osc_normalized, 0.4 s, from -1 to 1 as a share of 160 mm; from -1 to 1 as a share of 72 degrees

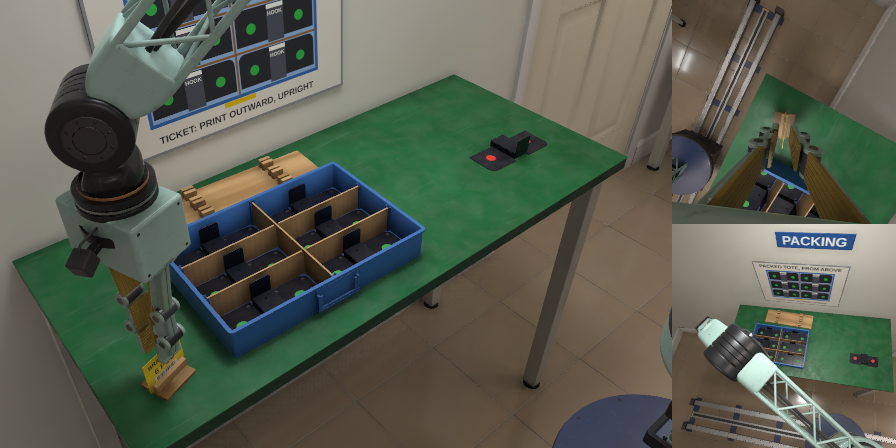R 501 786 86, 0 -1 -100, 94 34 0, 22. Camera -104 962 758, 60 -48 -63, -63 -78 -1

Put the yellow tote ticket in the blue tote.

[-0.001, -0.001, -0.061, 0.000, 0.000, 0.000, 0.75]
